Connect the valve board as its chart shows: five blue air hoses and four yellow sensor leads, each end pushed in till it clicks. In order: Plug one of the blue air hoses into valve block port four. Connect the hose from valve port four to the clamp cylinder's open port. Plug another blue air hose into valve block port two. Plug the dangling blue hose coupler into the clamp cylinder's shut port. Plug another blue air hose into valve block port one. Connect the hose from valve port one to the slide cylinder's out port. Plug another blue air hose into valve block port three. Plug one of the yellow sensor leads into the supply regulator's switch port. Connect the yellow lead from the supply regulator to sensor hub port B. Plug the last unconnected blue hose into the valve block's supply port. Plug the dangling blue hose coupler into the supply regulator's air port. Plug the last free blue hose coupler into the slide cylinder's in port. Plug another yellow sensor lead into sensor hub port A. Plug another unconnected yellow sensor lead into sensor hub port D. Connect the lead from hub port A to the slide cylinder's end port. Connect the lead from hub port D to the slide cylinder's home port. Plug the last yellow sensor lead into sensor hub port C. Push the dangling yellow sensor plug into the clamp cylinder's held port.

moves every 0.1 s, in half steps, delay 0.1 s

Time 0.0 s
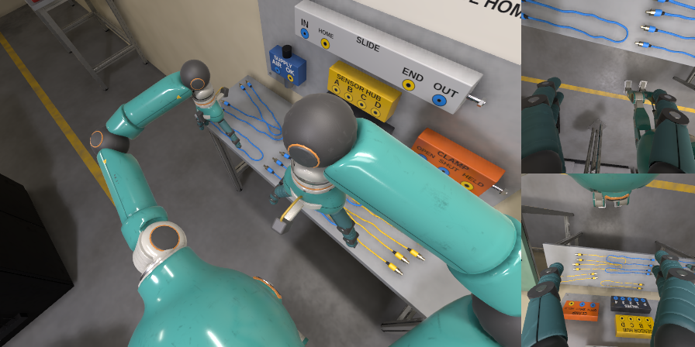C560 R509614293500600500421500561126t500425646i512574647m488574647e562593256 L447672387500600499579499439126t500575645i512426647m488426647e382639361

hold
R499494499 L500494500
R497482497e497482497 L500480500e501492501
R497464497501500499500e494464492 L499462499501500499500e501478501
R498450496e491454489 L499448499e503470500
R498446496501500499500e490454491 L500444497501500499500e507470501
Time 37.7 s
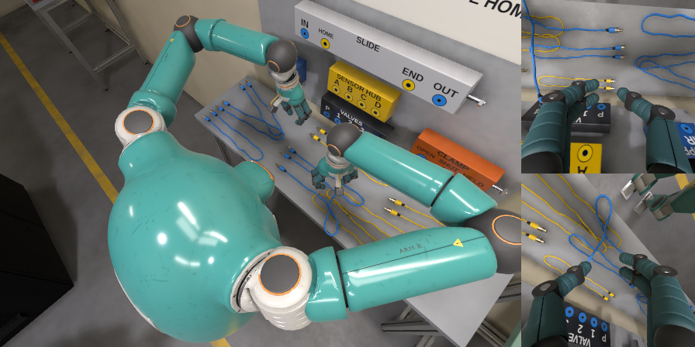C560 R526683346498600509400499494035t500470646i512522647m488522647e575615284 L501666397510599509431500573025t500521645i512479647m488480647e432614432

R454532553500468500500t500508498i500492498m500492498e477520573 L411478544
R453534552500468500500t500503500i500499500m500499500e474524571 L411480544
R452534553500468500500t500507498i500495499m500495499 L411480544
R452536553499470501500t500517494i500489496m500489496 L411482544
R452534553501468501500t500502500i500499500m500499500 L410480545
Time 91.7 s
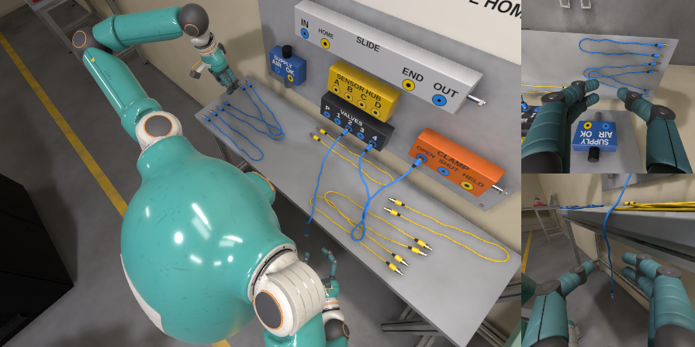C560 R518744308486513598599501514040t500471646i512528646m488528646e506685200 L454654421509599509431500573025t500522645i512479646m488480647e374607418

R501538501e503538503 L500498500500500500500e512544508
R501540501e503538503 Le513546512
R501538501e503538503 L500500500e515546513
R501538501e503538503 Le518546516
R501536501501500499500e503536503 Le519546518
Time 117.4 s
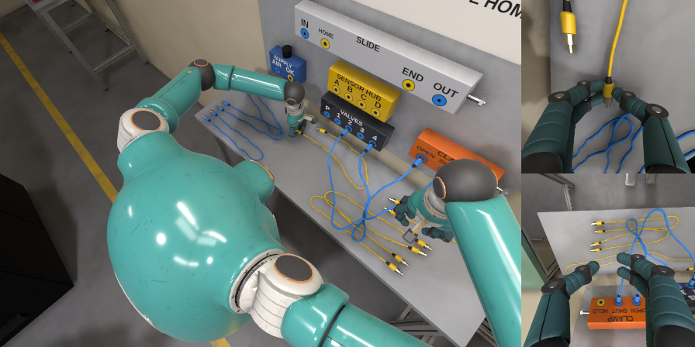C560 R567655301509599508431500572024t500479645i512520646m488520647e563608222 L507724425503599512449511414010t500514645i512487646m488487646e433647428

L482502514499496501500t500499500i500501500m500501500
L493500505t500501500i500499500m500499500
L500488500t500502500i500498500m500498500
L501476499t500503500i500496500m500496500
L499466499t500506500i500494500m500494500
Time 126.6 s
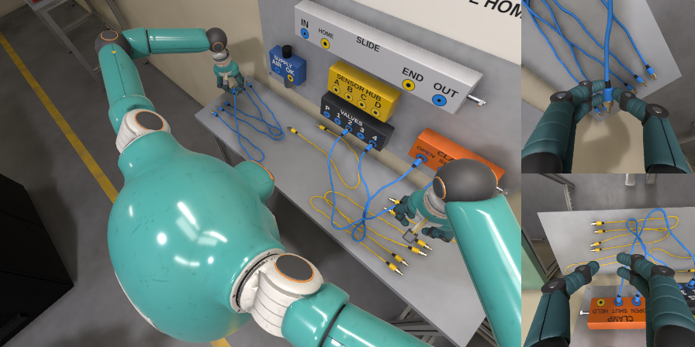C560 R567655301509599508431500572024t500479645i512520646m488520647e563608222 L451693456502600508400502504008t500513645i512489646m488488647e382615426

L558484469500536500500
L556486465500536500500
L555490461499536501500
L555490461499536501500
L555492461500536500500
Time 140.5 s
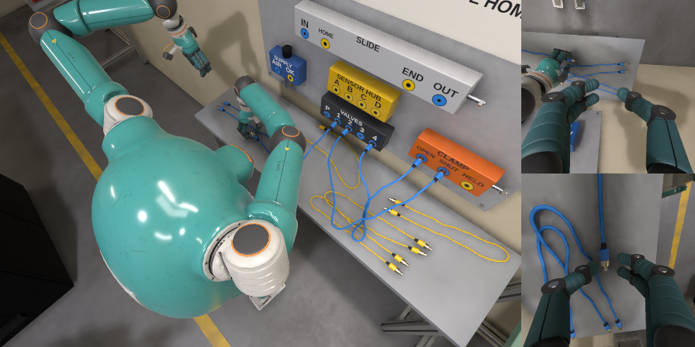C560 R467717423495600502418497442024t500479645i512520646m488520647e500648354 L430655444509599509431500572025t500522645i512479646m488479646e352594421

R504530498
R500528500
R500522500
R500514500
R500514500
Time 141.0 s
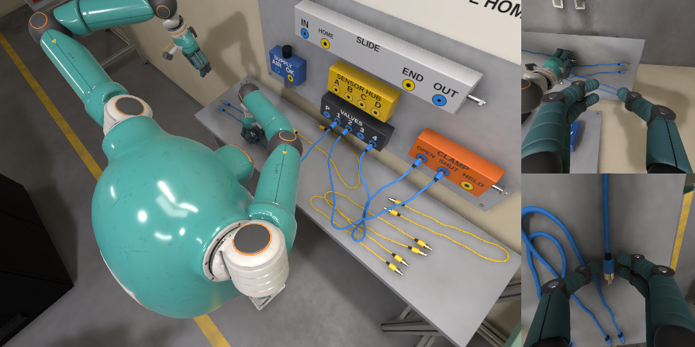C560 R468724423495600502419497442023t500479645i512520646m488520647e498651353 L430654444509599509431500572025t500522645i512479646m488479646e352594421

R499514499t500503501i500496500m500495500
R499514499
Rm500495500
Rt500503501i500496501m500495500
Rt500503501i500496501m500495500
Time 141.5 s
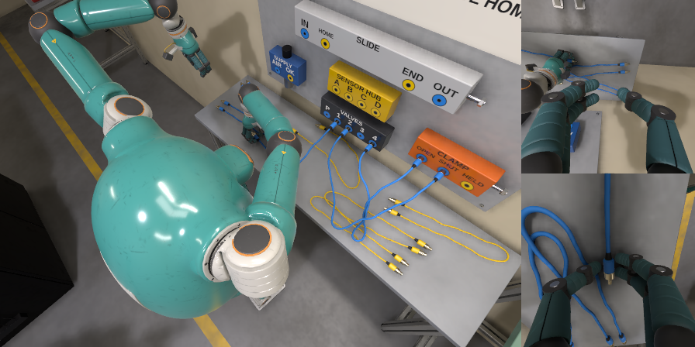C560 R469724423496600503419498442017t500482645i512517646m488516647e497651354 L430655444509599509431500572025t500522645i512479646m488479646e352594421

Rm500495500
Rt500504500i500495500m500495500
Rt500503500i500494500m500494500
Rt500501500i500494500m500500499
Ri500495500m500500499
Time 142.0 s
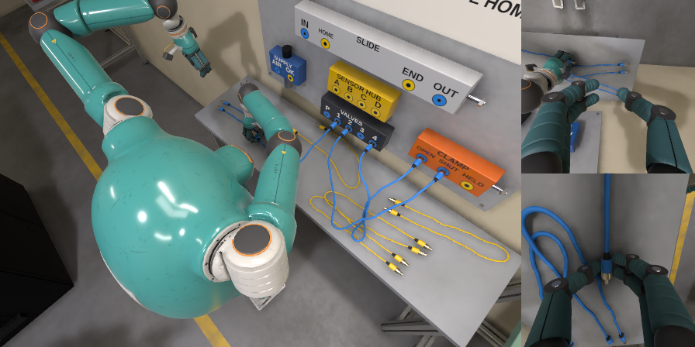C560 R468724423496600503419498442012t500482646i512512647m488511648e497651354 L430655444509599509431500572025t500522645i512479646m488479646e352594421

Rt500504499i500497499m500495498
Rt500512496i500492497m500489497
Rt500519492i500487494m500484494
Rt500520492i500486494m500484493
R497512497i500487494
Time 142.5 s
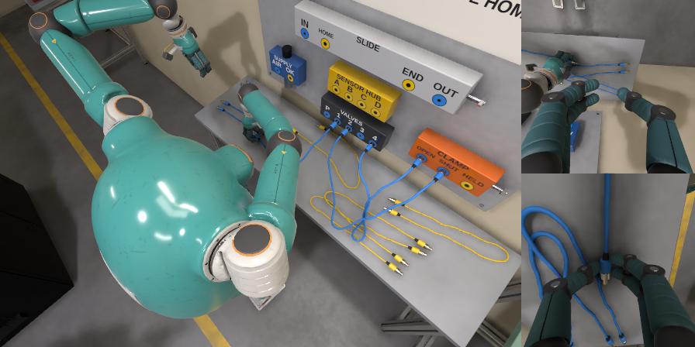C560 R469724423496600503419498442010t500482645i512510646m488509647e497651354 L430655444509599509431500572025t500522645i512479646m488479646e352594421

R497506497
R497500497
R497492497
R499482499
R500472500t500513495i500492497m500489496
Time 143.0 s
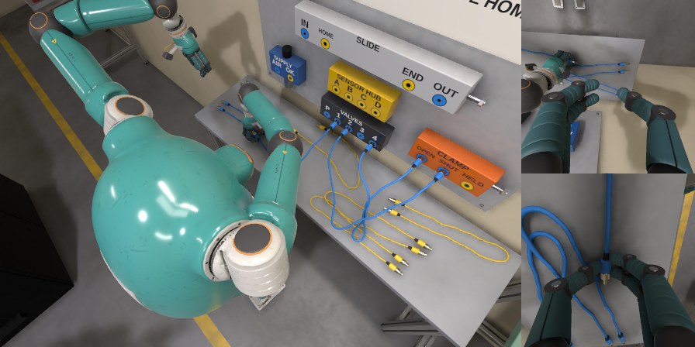C560 R468724423495600502419497442009t500483645i512509646m488509646e498651354 L430655444509599509431500572025t500522645i512479646m488479646e352594421

R501472499
R500474500
R500480500i500491496m500489495
hold
hold
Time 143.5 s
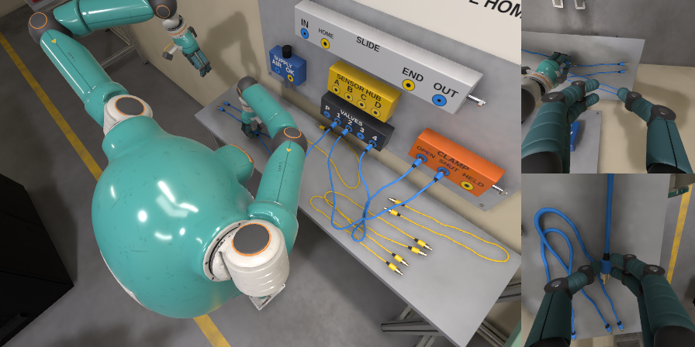C560 R468716423495600502419497442009t500483645i512510646m488509647e501648354 L430654444509599509431500572025t500522645i512479646m488479646e352594421

hold
hold
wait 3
R507484495
R516462488500504500500e541482497
R533444479500510500500e563474490
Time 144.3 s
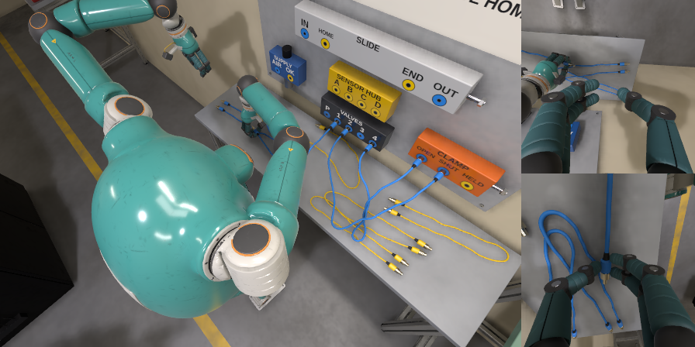C560 R470712422495600503418497443009t500483645i512510646m488509647e505646353 L430655444509599509431500572025t500522645i512479646m488479646e352594421

R544438470500516500500e576476482
R551436465500522500500t500514494m500488495
R555440461499524501500t500516493i500489495m500487494
R559442459499524501500t500518492i500488494m500485493
R560446458500524500500t500519492i500487494
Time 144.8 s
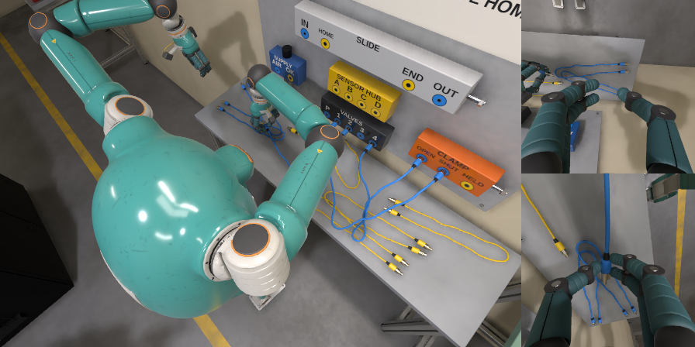C560 R482697413495600504410497457009t500483645i512510646m488509647e522641348 L430655444509599509431500572025t500522645i512479646m488479646e352594421

R563446457499526499500
R562448459499526499500
R559448459500524500500
R562446456500524500500t500516493i500489495m500487494
R563448457497524500500t500518492i500488495m500485493
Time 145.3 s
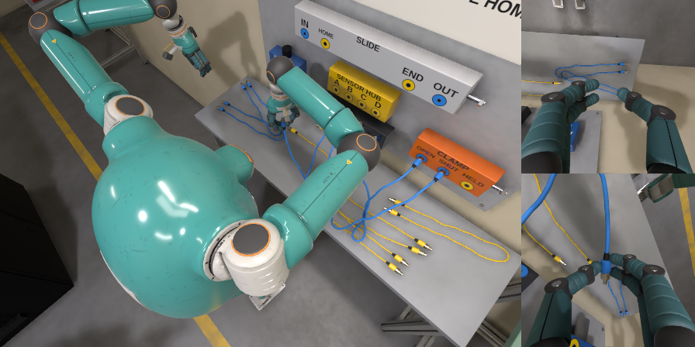C560 R500681400497600506402498482009t500483645i512510646m488509647e542635334 L430655444509599509431500572025t500522645i512479646m488479646e352594421

R562448459497526500500t500516493i500489495m500487494e545470457
R560448458499526499500t500514494i500491496m500488495e543464453
R562448456499524499500t500513495i500492496m500489495e543448450
R562448459499524499500e539448449
R562448459499524499500e533462449
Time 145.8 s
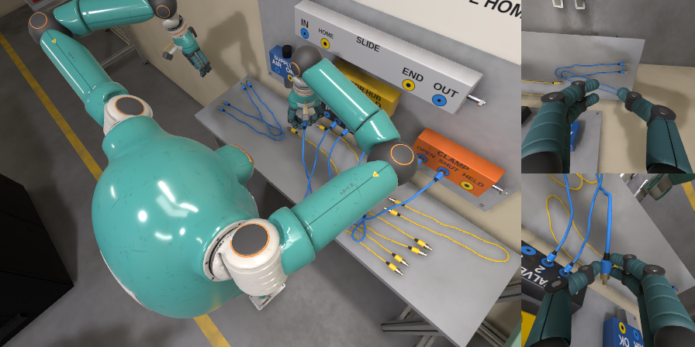C560 R516667388499600506400499506009t500483645i512509646m488509647e553624321 L430655444509599509431500572025t500522645i512479646m488479646e352594421

R562446456500524500500e530454443
R563448457500524500500t500507498i500495499m500494498e527446441
R562448459499526499500t500507498i500495499m500493498e523454445
R560450458499526499500t500497504i500503504m500503503e517466448
R552456464499520499500t500497504i500502504e513470455
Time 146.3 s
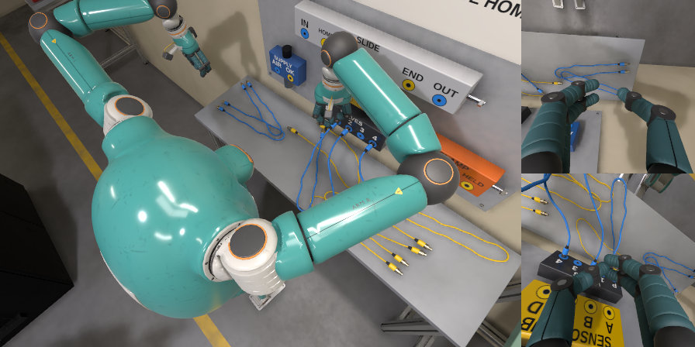C560 R533652376501600506404499529000t500493643i512503644m488501645e560613305 L430655444509599509431500572025t500522645i512479646m488479646e352594421

R529474480500510500500t500499503i500501503
Rt500503501
Rt500504498i500497498m500497499
R500500500t500511495i500491496m500492497
Rt500516491i500486493m500486494 L500502500
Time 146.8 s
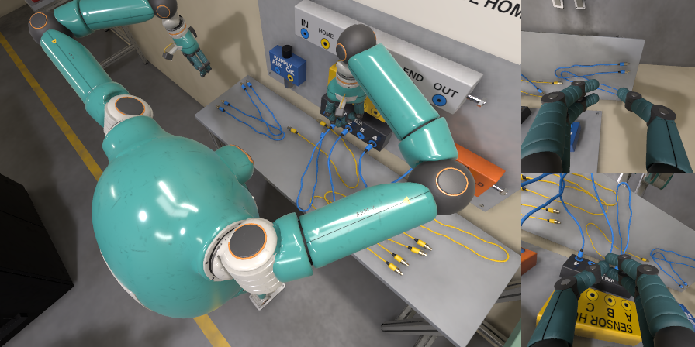C560 R536649373501600506406499533000t500493645i512504646m488503646e561611302 L430655444509599509431500572025t500522645i512479646m488479646e352594421

Rt500511495i500491496m500491496
Rt500503499i500497499m500498499
Rt500499500i500501500m500501500 L500500500
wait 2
R503504481500504500500t500501500 L520510493
R507506460500510500500t500497500i500503500m500503500 L541522488
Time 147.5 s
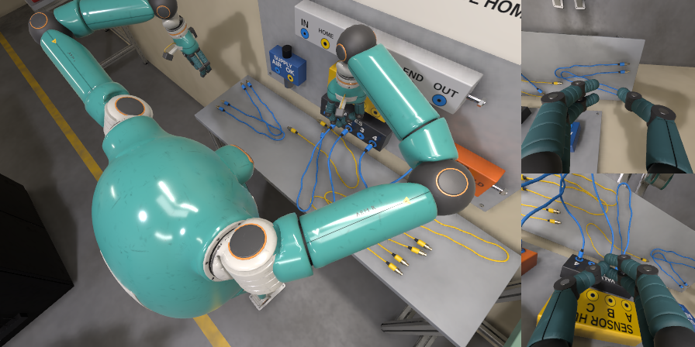C560 R537649372501600506406499534000t500494644i512503646m488503646e561611301 L431656444509599509431500572025t500522645i512479646m488479646e353595423

R511508437503518500500t500490501i500512501m500512501 L563534481500500497500
R513508420504526498500t500486501i500517501m500517501 L578540477498500496500
R514510410503528497500t500487501 L587544473498500493500
R514510407501530499500m500509500 L588546472498500493500
R514510407501530499500t500497500i500504500 L588548472498500493500
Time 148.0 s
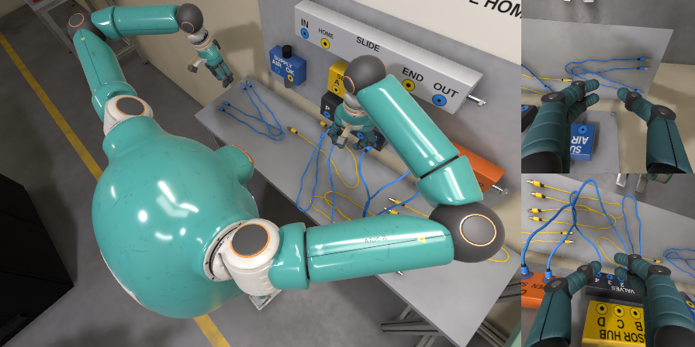C560 R540652350505600508416500555022t500479646i512519647m488519647e564611278 L452667437513599507431504572025t500522645i512479646m488479646e369609438

R513512409503530497500 L588546475500500494500
R512512416501528499500 L588546475500500494500e584548533
R512510424501524499500 L588546472498500493500
R510506441501516499500 L587546473500500492500
R505504459 L587546473
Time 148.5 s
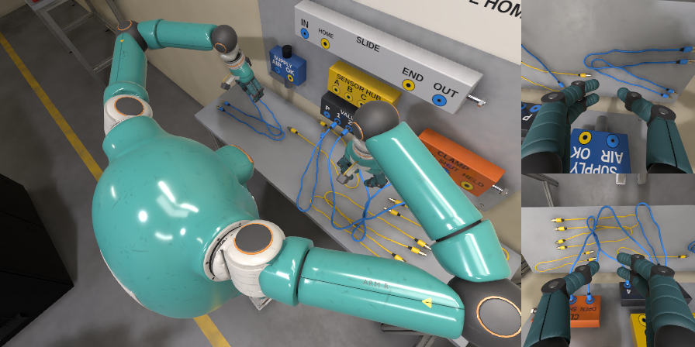C560 R543655329509599509431500573024t500479646i512520647m488520647e559607253 L476679430518598506431508572025t500522645i512479646m488479646e393623445

R503502479 L588548475500500494500
R503502494 L588548475498500493500
L588550475498500493500
L585550475500500492500
L582554475500500492500
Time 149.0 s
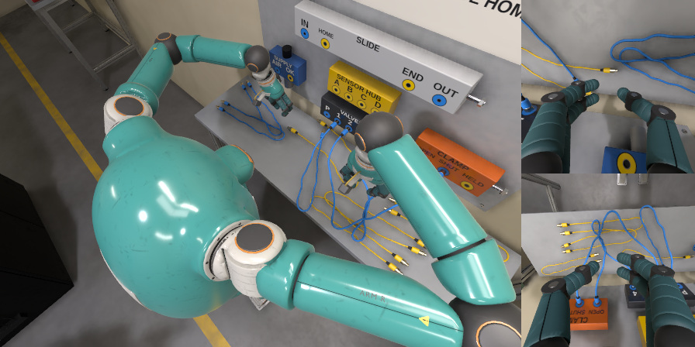C560 R543655326509599509431500573024t500479646i512520647m488520647e558607250 L500693422524597505432513572025t500522645i512479646m488479646e415636444

L580558475498500493500
L575564479500500494500
L571570481500500494500
L570564483500500494500
L567550486
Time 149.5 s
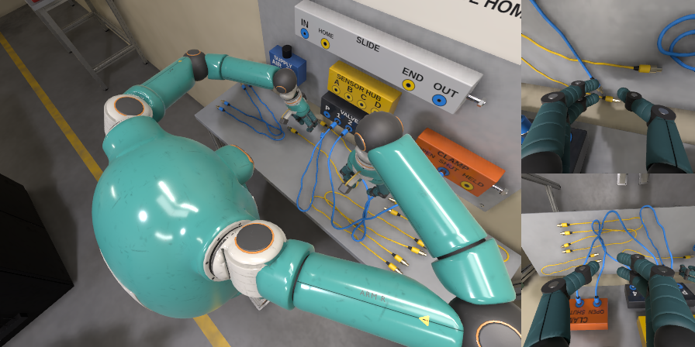C560 R543655326509599509431500573024t500479646i512520647m488520647e558607250 L520710416528596504432517572025t500522645i512479646m488479646e433648436

L555536490
L536524493
L518512498
L506506500
hold
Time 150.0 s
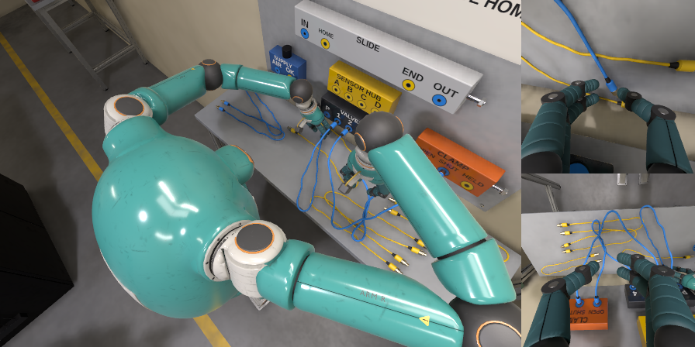C560 R543655326509599509431500573024t500479646i512520647m488520647e558607250 L529716414529596504432517572025t500522645i512479646m488479646e441651431

hold
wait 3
R500498500
hold
hold
hold
